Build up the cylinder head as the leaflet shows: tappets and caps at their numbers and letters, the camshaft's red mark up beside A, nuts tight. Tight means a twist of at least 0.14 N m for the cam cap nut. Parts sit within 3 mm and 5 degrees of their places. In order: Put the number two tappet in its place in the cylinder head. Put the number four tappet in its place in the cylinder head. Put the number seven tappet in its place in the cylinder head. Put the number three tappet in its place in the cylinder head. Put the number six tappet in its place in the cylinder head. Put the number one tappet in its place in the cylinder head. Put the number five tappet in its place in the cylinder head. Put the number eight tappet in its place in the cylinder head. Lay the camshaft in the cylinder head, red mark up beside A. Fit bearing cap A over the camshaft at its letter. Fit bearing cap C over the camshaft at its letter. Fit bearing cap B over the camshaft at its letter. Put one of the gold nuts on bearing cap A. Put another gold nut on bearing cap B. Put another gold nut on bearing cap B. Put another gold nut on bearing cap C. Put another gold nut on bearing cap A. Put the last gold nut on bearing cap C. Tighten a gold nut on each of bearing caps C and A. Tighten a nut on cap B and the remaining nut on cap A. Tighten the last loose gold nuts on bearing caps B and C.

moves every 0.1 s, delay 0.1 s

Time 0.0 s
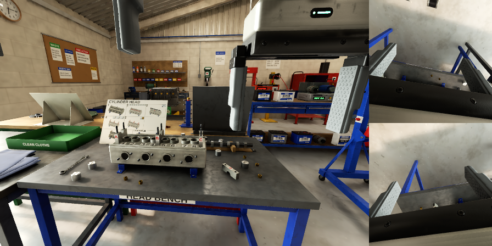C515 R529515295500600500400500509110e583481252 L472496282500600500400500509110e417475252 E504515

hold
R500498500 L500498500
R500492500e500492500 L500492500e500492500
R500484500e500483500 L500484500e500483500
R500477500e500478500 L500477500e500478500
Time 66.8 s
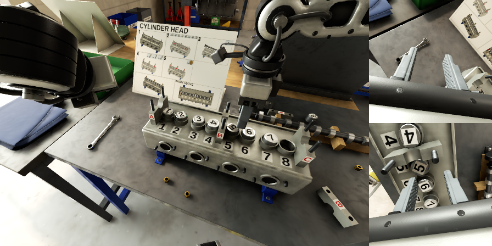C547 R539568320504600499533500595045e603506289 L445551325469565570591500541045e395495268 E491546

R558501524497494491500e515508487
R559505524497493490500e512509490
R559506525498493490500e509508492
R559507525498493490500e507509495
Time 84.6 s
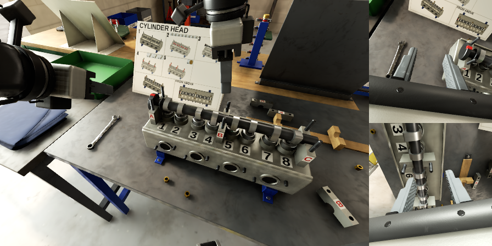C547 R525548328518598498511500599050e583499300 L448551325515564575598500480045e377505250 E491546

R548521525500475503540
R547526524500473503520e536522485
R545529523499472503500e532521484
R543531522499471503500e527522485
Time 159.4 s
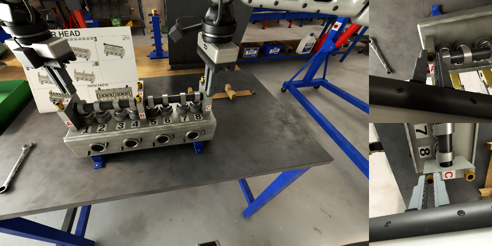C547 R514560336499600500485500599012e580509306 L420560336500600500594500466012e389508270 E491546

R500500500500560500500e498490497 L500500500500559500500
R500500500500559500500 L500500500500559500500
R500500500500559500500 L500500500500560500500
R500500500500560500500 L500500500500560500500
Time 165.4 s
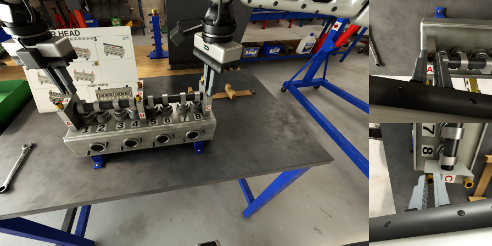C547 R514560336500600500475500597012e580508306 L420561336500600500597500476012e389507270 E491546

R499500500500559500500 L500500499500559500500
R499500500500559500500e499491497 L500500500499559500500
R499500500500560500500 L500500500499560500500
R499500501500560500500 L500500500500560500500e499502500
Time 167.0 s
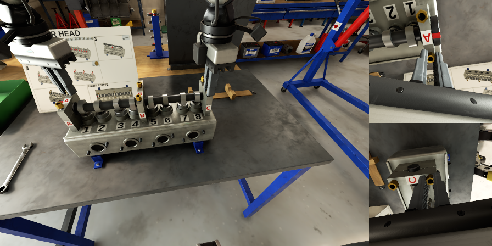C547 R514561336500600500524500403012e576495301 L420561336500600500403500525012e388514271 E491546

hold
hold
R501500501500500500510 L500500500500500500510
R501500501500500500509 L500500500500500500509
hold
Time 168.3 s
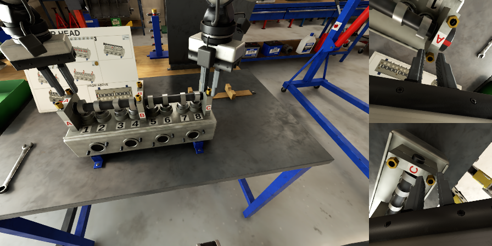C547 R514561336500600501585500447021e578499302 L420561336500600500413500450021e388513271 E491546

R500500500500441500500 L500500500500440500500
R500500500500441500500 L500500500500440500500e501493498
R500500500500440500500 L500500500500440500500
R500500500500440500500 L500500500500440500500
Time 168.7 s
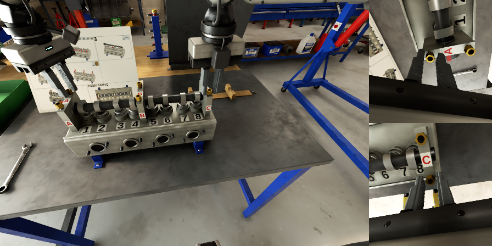C547 R514561336500600500595500531021e579503304 L420561336500600500483500402021e389511271 E491546

R500500500500441500500e502507502 L500500500500441500500
R500501500500441500500 L500500500500441500500
R499500500500440501500 L500500500500440500500
R500500500500440500500 L500500500500440500500e502492498
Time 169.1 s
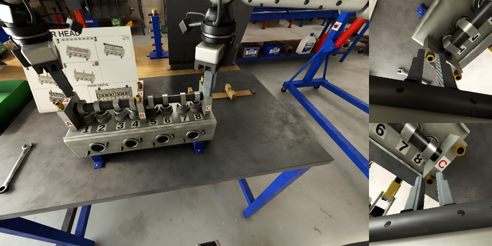C547 R514561336500600500537500593021e580506305 L420561336500600500564500423021e389509271 E491546

R500500500500441500500 L500500500500441500500
R500500500500441500500e500505502 L500499500500441500500
R500500500500440500500 L500500500500440500500
R500500500500440500500 L500500500500440500500
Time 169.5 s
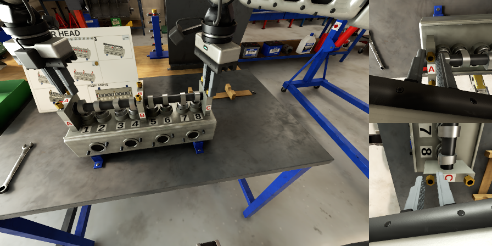C547 R514561336500600500453500588021e580510306 L420561336500600500600500500021e390506270 E491546

R500501500500440500500 L500500500500441501500
R501500500500441500500e499503501 L500499500500441501500
R500500500500441500500 L500500500500440500500e504491499
R500500500500440500500 L500500500500440500500
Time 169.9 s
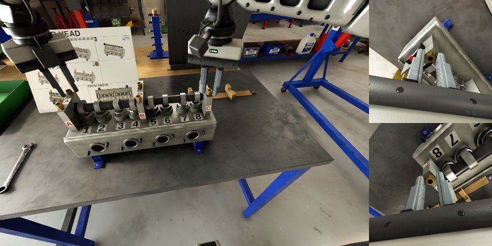C547 R514561336500600500402500520021e580513307 L420561336500600500565500576021e390504270 E491546

R500500500500440500500 L500500500500440500500
R500500500500445500479 L500500500500445500479
R500500500500465500500 L500500500500465500500
R500500500500486499500 L500500500500486500500
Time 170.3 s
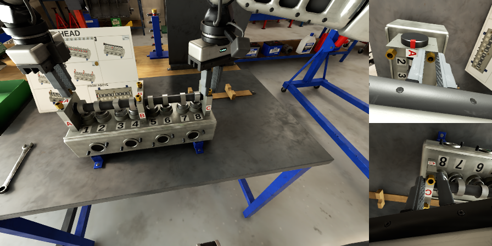C547 R514561336500600500424500434012e580515308 L420561336500600500478500598012e392501269 E491546

hold
R500500500500504500500 L500500500500504500500
R500500500500525500500 L500500500500525500500
R500500500500547500500e500492498 L500500500500547500500
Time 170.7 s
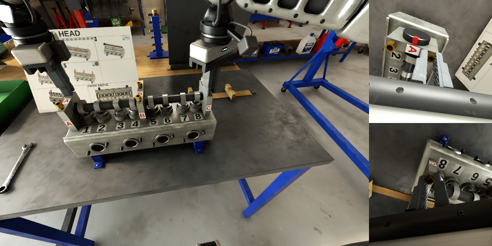C547 R514561336500600500424500435012e579515308 L420561336500600500478500598012e392501269 E491546

R500500500500557500500 L500500500500557500500
R500500500500559500500 L500500500500559500500e498505501
R500500500500560500500 L501500500500560500500
R500500500500560500500 L500500500500560500500
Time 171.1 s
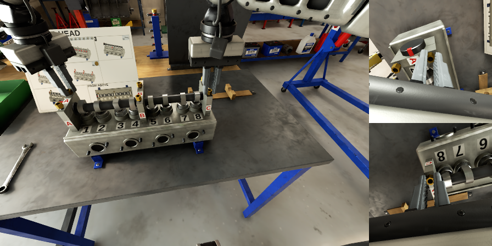C547 R514561336500600499401500512012e580512307 L420561336500600500557500582012e390504270 E491546

R500500500500559500500 L500500500500559500500
R500500500500559500500 L500500499500559500500
R500500500500560500500e500491497 L500500499500560500500e498504500
R500500500500560500500 L500500499500560500500
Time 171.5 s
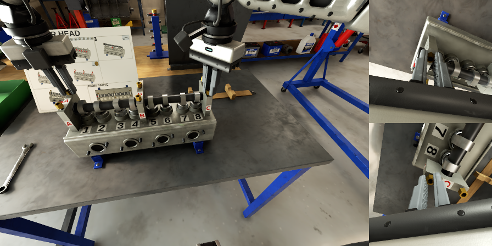C547 R514561336500600499436500577012e580511306 L420561336500600500598500520012e390507270 E491546

R499500500500560500500 L500500499500560500500
R499500500500559500500 L500500499500559500500
R499500500500559500500e498492498 L500500499500559500500
R499500500500560500500 L500500500500560500500
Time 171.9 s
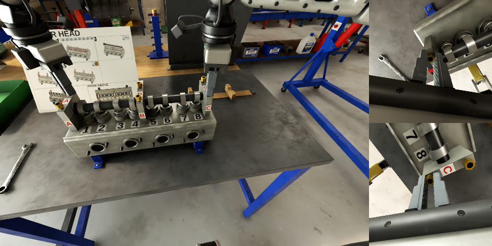C547 R514561336499600500518500598012e580508305 L420561336500600500578500438012e389509270 E491546

R499500501500560500500 L500500500500560500500e500502501
R499500501500559500500 L500500500500560500500
R499500501500559500500e497489497 L500500500500560500500
R500500501500560500500 L500500500500559500500
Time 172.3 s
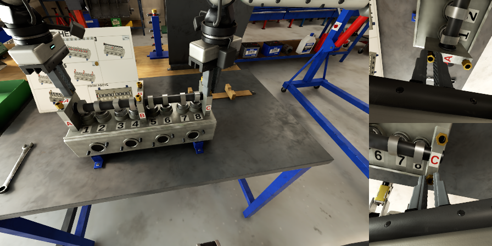C547 R514561336499600501587500549012e579505304 L420561336500600500502500400012e388511271 E491546

R500500501500560500500 L500500500500559500500
R500500501500560500500 L500500500500560500500
R500501501500560500500e495488496 L500500500500560500500e500502500
R500501501500560500500 L500500500500559500500
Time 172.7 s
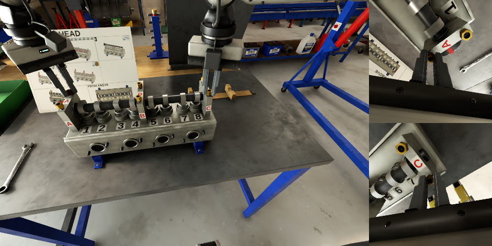C547 R514561336500600501594500465012e578501303 L420561336500600500425500434012e388513271 E491546

R500501501500559500500 L500500500500559500500
R500501501500555500500 L500500500500556500500
R500500501500535500500 L500500500500536500500
R501500501500514500500
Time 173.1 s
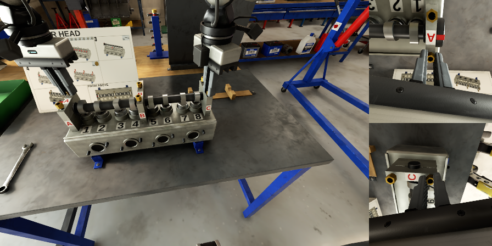C547 R514561336500600500536500407012e576496301 L420561336500600500401500513012e388515272 E491546

L500500500500502500500
hold
hold
R501500501500499500510 L500500500500500500510
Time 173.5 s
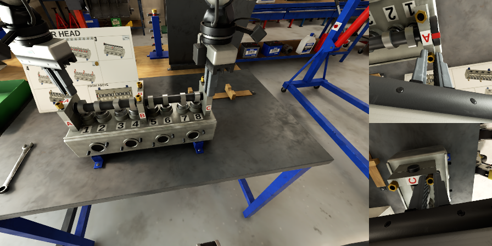C547 R514561336500600500523500403012e576495301 L420561336500600500403500525012e388515272 E491546

R501500501500499500509 L500500500500500500509
R500500500
hold
R499500499500496500500 L500500500500496500500
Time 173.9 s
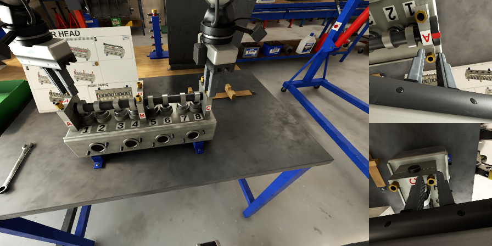C547 R514561336500600500524500403021e576495301 L420561336500600500403500525021e388515272 E491546

R500501500500476500500 L500500500500476500500
R500501500500454500500 L500500500500454500500e501494499
R500500500500443500500 L500500500500443500500
R501500500500440500500e503508503 L500500500500440500500
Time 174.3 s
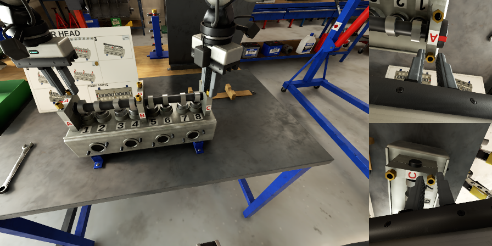C547 R514561336500600500571500430021e577499302 L420561336500600500404500470021e388513271 E491546

R500500500500440500500 L500500500500440500500
R500500500500440500500 L500500500500440500500
R500500500500441500500 L500500500500440500500
R500500500500441500500 L500500500500441500500e502493500
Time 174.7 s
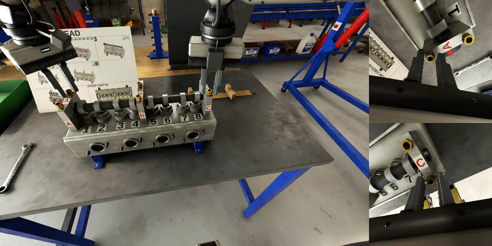C547 R514561336500600500599500510021e579503304 L420561336500600500462500407021e388512271 E491546

R500500500500440500500 L500500500500441500500
R500500500500440500500e502507502 L500500500500440500500
R500500500500441501500 L500500500500440500500
R500500500500441500500 L500500500500441500500
